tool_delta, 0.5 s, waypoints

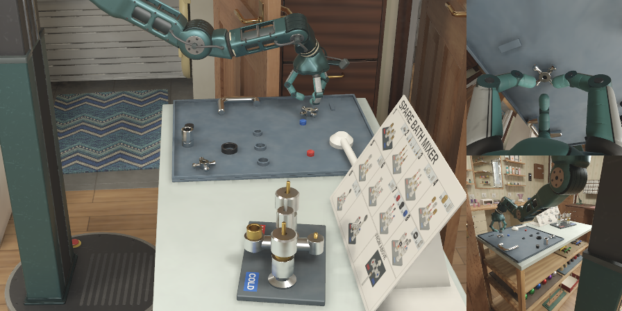R 209 905 1956, 1 100 0, -70 0 -72, 30, tips 0 -24 137, 20 12 137, -20 12 136. Base. Camera 956, 0 48 88, 100 1 0

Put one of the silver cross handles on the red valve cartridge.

R501501530499499496499t500500500i500501500m500501500 B500500500
